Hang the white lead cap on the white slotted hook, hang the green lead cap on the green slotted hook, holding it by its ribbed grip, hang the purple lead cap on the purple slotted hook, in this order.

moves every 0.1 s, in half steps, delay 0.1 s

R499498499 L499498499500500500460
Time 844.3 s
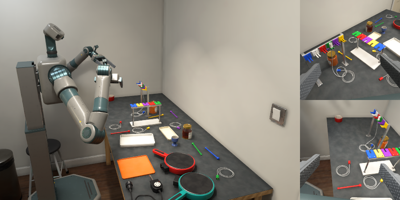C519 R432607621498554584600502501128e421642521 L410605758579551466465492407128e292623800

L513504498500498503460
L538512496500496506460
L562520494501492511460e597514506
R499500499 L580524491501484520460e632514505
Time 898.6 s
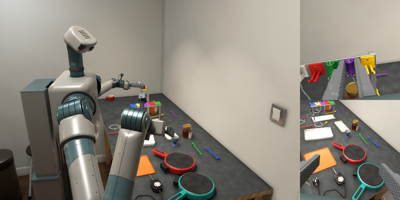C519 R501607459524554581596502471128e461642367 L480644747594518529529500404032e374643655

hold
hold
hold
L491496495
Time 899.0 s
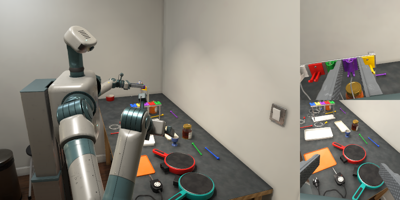C519 R501607459524554581596502471128e461642367 L480643747594518529529500404032e374643655

L475492492
L455482484
L435470480e453502477
L419456474
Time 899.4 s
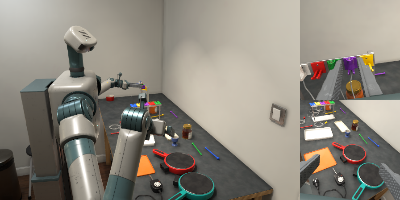C519 R501607459524554581596502471128e461642367 L474641745594518529530500404032e369643653

L409442470
L408434471
L415432472
L429438477e456484480
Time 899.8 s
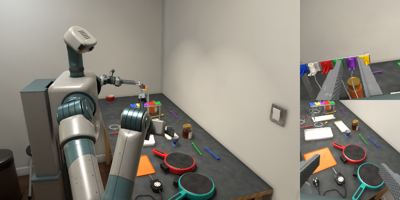C519 R501607458524554581596502471128e461642367 L459632741594518529530500405032e357640648

L445448481
L462462488
L480478493
hold
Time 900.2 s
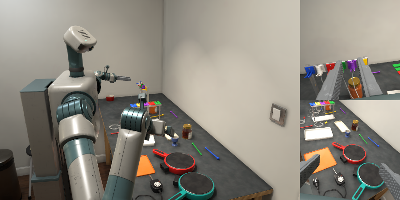C519 R501607458524554581596502471128e461642367 L452625738594518529529500404032e353638646

hold
hold
hold
hold
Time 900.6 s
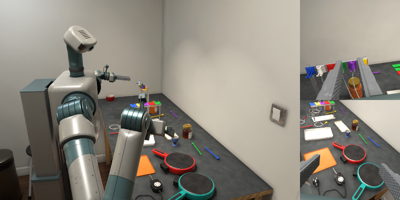C519 R501607459524554581596502471128e461642367 L452625738594518529529500404032e353638646

hold
hold
hold
hold
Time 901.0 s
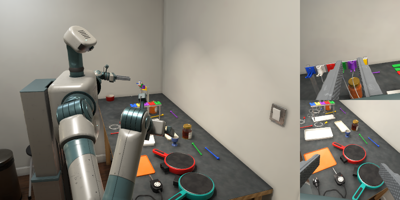C519 R501607459524554581596502471128e461642367 L452625738594518529529500404032e353638646

done
